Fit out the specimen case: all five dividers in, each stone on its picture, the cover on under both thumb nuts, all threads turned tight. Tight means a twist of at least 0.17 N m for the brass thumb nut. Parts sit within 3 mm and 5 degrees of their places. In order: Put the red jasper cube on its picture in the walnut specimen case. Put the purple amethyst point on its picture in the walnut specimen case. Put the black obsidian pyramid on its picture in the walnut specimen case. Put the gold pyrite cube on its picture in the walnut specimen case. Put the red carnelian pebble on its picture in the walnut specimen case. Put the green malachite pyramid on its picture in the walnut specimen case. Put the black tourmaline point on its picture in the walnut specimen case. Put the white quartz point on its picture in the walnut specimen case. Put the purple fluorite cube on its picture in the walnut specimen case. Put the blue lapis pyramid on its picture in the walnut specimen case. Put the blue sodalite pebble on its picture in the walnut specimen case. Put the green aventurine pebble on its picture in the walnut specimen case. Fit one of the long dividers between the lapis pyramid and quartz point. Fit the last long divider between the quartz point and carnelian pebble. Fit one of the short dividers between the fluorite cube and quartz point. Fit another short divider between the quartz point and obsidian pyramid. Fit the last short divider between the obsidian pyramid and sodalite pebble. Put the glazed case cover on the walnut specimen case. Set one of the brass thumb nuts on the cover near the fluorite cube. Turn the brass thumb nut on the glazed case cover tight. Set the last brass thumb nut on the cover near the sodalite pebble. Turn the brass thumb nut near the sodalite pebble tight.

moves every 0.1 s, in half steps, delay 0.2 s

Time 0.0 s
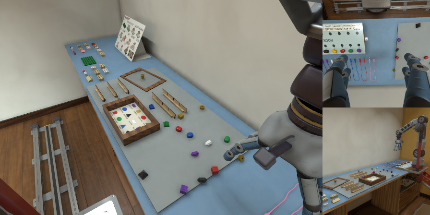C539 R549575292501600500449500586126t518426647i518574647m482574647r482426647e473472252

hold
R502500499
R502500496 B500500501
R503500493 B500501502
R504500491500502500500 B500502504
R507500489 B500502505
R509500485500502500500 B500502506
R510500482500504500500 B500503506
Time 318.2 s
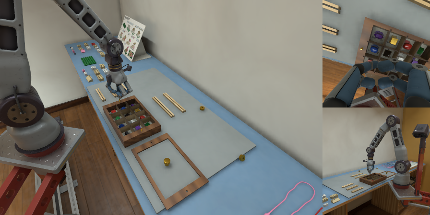C539 R450626431500600500579500439000t500500647i518511608m482511608r482489608e403492392

hold
Rm500500501
Rt502490504i500503511m500503511r500497511
Rt507467508i500520531m500520531r500480531
Rt512445505i500546538m500546538r500454538
Rt514443498i500556526m500556526r500444526
Rt510459493i500540509m500540509r500460509
Rt506478493i500523498m500522498r500477498
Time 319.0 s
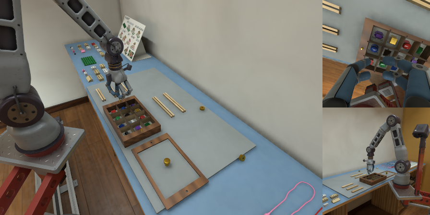C539 R450626431500600500579500439066t509458654i518541645m482541645r482459645e403492392

Rt503491496i500509498r500491498
hold
R502500499t501503500i500498500m500499500r500502500
R506502491t500508500i500493500m500494500r500507500
R512502481t500510500i500490500m500491500r500510500
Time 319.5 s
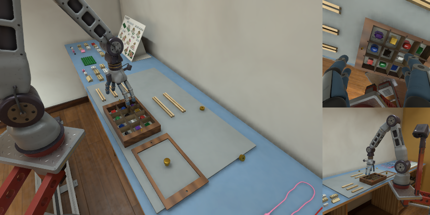C539 R450626431500600500579500439126t518427647i518573646m482573646r482427647e403492392

R521506466500502500500t500511500i500490500m500490500r500510500
R531508452500504500500t500508500i500490500m500490500r500510500
R542510438499506498500t500506500i500489500m500489500r500510500
R547510428499508498500t500504500i500489500m500489500r500511500
R549512424500510500500t500505500i500489500m500489500r500511500
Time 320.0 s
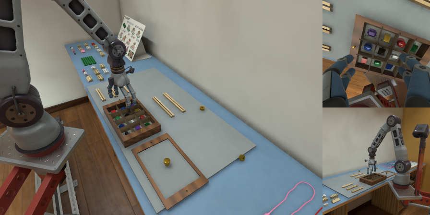C539 R456628422500600500578500438101t518442647i518559647m482560647r482441647e406492389

R549512424500512500500t500506500i500489500m500489500r500511500
R549512424497512499500t500507500i500488500m500488500r500511500
R548512425497510499500t500508500i500488500m500488500r500511500
R548512425499510498500t500508500i500488500m500488500r500512500
R549512424499512498500t500509500i500489500m500489500r500512500
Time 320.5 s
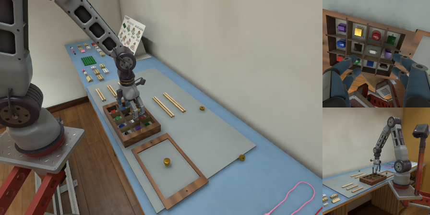C539 R470631400500600500571500429072t518452647i518540647m482541647r482459647e415494383

R549512424500512500500t500509500i500495500m500495500r500505500
R549514424500512500500t500509500i500496500m500495500r500505500
R549512424499512498500t500509500
R549512424497512499500t500505500
R549514424497510499500
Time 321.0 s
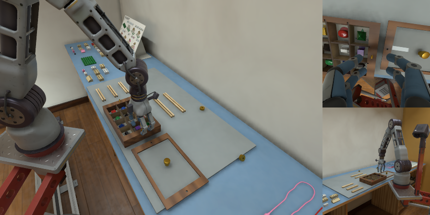C539 R484635379500600500563500422049t518465647i518531647m482530647r482469647e425498375

R549518427499510498500t500504499i500493499m500494499r500506499
R549520427499510498500t500503500i500499500m500500499r500500499
R547522428500508500500t500502500i500501500m500501500r500499500
R541524437500506500500
R534526448499504498500
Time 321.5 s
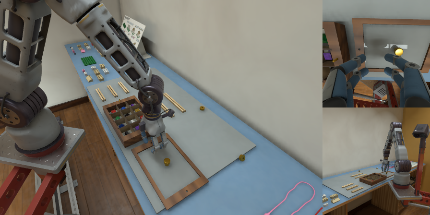C539 R496639361500600500556500417040t518470647i518527646m482527646r482473646e437505365

R523522465
R513518480
R505510492
R502504499500502500500
hold
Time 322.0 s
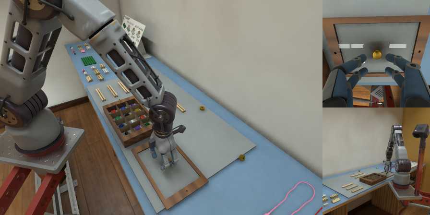C539 R503645351500600500554500416043t518470647i518530647m482529647r482471647e443510361

hold
hold
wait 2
R498508501t500504500i500496500m500496500r500504500
R498516501t500506500i500495500m500495500r500505500
R498520501499500498500i500495500m500495500r500505500
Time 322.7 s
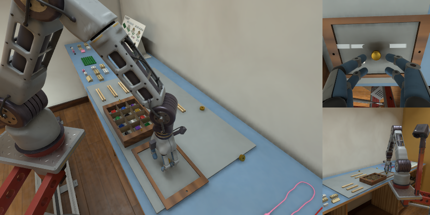C539 R503645351500600500553500415042t518471647i518529647m482529647r482471647e443510361

R500518500t500506500i500495500m500495500r500505500
R500514500t500506500i500495500m500495500r500505500
R502508499t500506500i500495500m500495500r500505500
Rt500506500i500495500m500495500r500505500
R500500500t500503500i500495500m500495500r500505500
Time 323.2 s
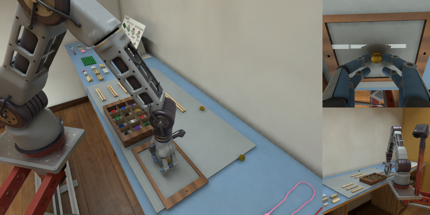C539 R503649351501600499553499415023t518481647i518521647m482520647r482480647e445512360

Rt500500499i500499500m500495500r500505500
Rt500500499m500495500r500505500
Ri500500499m500495500r500505500
Rm500495500r500505500
Rm500495500r500505500
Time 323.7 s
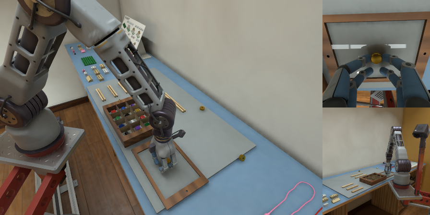C539 R503649351501600499553499415023t518481647i518521647m482513647r482487647e445512360

Rm500495500r500506500
Rm500495500r500506500
Rm500495500r500506500
Rt500507497i500490497m500491495r500509495
Rt500518493i500475490m500477486r500523486
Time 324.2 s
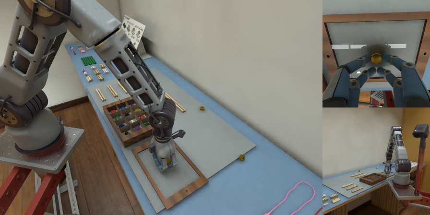C539 R503649351501600499553499415024t518481647i518521646m482508647r482493647e445512360

Rt500527486i500463479m500465474r500534474
Rt500528486i500462478m500465474r500535474
Rt500528485i500461477r500535474
Rt500527486i500462478m500465475
hold
R500498500
R500488500
R500474500
R500452500
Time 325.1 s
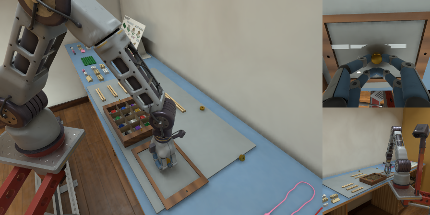C539 R503648351501600499553499415018t518484646i518518646m482505645r482496645e445511360

R500436500
R497428507
R491432515
R477448531
R466468547
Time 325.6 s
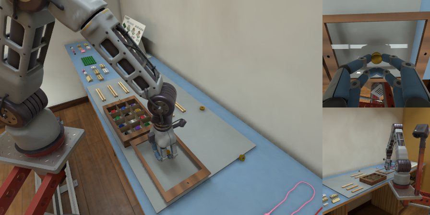C539 R502633352501600499553499415018t518484646i518518646m482505645r482496645e435504363

R453484565
R445494577
R438498586500498500500
R436498590
R434498591
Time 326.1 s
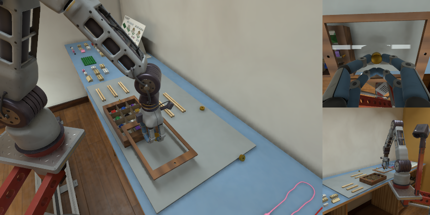C539 R489629370501600499553498415018t518484646i518518646m482505645r482496645e423497371

R434500591
R436500590503500501500
R436498590
R438500589
R442504584
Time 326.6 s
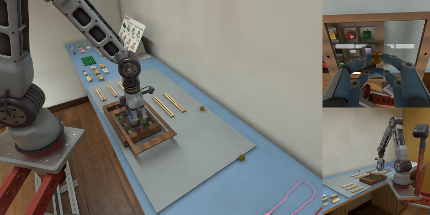C539 R471629395501600499554499416018t518484646i518518646m482505645r482496645e412493380

R453508572
R463508558
R476508541
R485506526
R493504511
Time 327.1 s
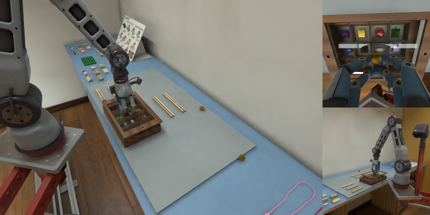C539 R459631412501600500554499416018t518484646i518518646m482505645r482496645e408492387

hold
hold
R500498500
hold
hold
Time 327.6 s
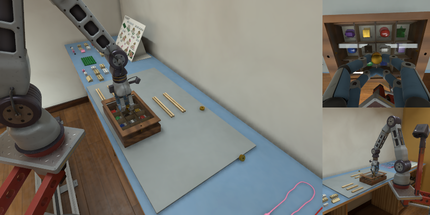C539 R458631414501600500554500416018t518484646i518518646m482505645r482496645e408493387

hold
hold
hold
R500502500
R500506500
R499508503
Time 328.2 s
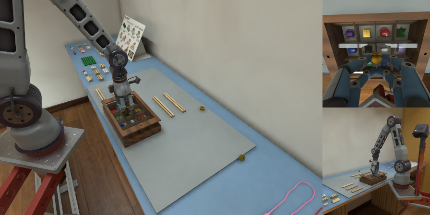C539 R458632414501600500554500416018t518484646i518518646m482505645r482496645e408493388

R499508503
R500508500
R500506500
R500506500
R500508500499500498500
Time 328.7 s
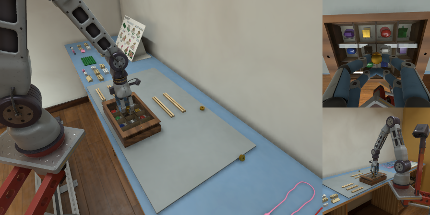C539 R458634414501600500554500416018t518484646i518518646m482505645r482496645e410494389

R500508500
R500508500
R500510500
R500510500
R500510500
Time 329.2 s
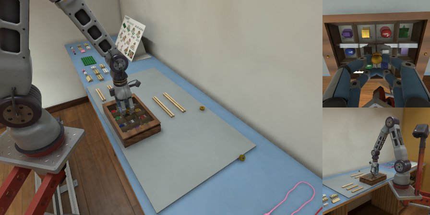C539 R458637414502600500554499416018t518484646i518518646m482505645r482496645e412494390

R500506500
R500502500
R500498500
hold
R500500500
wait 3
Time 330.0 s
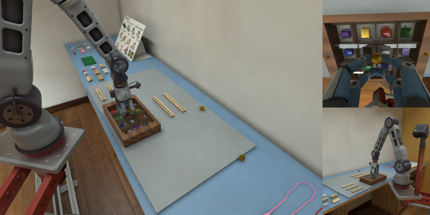C539 R458638414502600500554499416023t518482646i518521646m482507646r482493646e414495391

R500500500t500519491i500471486m500474484r500526484
Rt500506498i500491497m500492496r500508496
Rt500499500i500500501m500500501r500500501
Ri500501500m500501500r500499500
hold
Rt500500499i500500499m500500499r500500499
Rt500497499i500502499m500502499r500498499
Rt500492500i500507500m500509500r500491500
Rt500489501i500511500m500516501r500484501
Rt500493501i500508501m500516501r500484501
Rt500498501i500503501m500511501r500488501
Rt500502500i500499500
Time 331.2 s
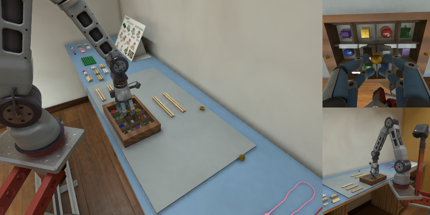C539 R458638414502600500554499416039t518473646i518528646m482518646r482483646e414495391

Ri500497500
Ri500497500
Ri500497500m500501500
hold
hold
R500488500t500498500i500502500m500503500r500497500
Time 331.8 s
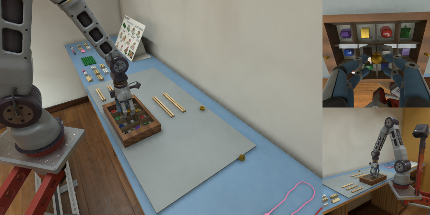C539 R458638414502600500554499416037t518474646i518527646m482526646r482474647e414495391

R506474501t500495500i500505500m500505500r500495500
R521464503500494500500
R539466509500488500500i500503500
R563474515500478500500
R584486518498468501500
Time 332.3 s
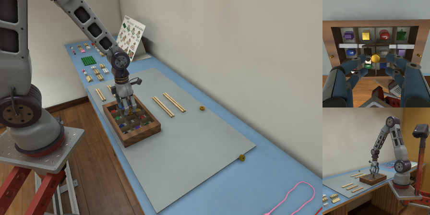C539 R464631416502600500559499419046t518469646i518531647m482531647r482470647e411494389

R595494520498456501500
R599498523500448500500
R603500521500442500500
R603502521500438500500
R603500521500436500500
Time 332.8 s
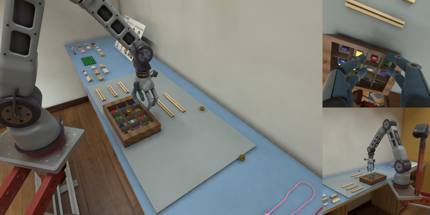C539 R487629421501600499586499449046t518469646i518531647m482531647r482469647e426501393

R603500521500436500500
R602500523500436500500
R602502523502434499500
R603502521502434499500
R603500521500436500500
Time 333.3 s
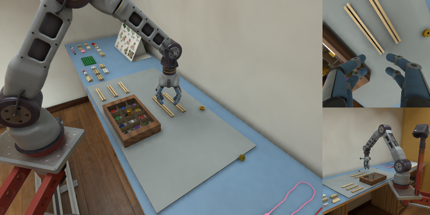C539 R518629428501600500599499513046t518469646i518531647m482531647r482469647e443513398

R602500523500436500500
R602502523502436499500
R601508522502438499500
R600514520502442499500
R589528518502450499500
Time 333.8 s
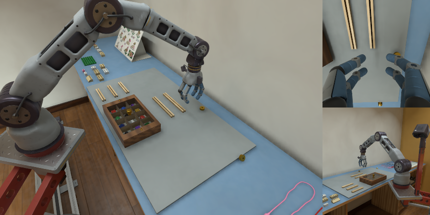C539 R545630434500600500575500566046t518469646i518531647m482531647r482469647e460533402

R573542515502458499500
R552556512499468498500
R534562509499478498500
R520552506502488499500
R511536503502494499500
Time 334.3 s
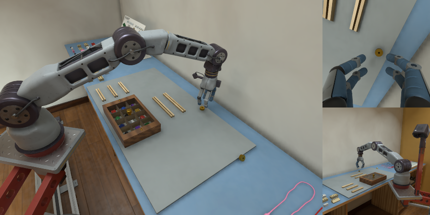C539 R560644437499600500551501586046t518469646i518531647m482531647r482469647e473559406

R504516500
R501506502
hold
hold
hold
hold
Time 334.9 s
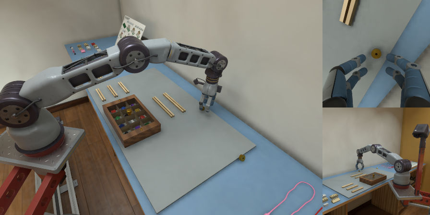C539 R561647437500600500550500587046t518469646i518531647m482531647r482469647e475564406

hold
R500508500t500503500i500497500m500497500r500504500
R498518501t500506500i500493500m500493500r500507500
R498522504t500509500i500490500m500490500r500510500
R499520503t500511500i500489500m500489500r500511500
R500516500t500501500i500498500m500498500r500502500
R499510498t500504499i500493498m500493498r500508498
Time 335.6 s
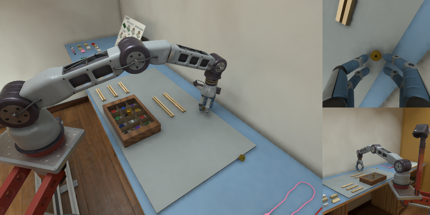C539 R561651438500600500550500587028t518478646i518522647m482522647r482478647e475565406

Rt500502500i500498500m500498500r500502500
R500502500t500504500i500496500m500496500r500504500
Rt500499500i500499500m500501500r500500501
Rt500503499i500494498m500495498r500505498
Rt500504498i500493497m500494497r500506497
R498498501t500506498i500492497m500493498r500507497
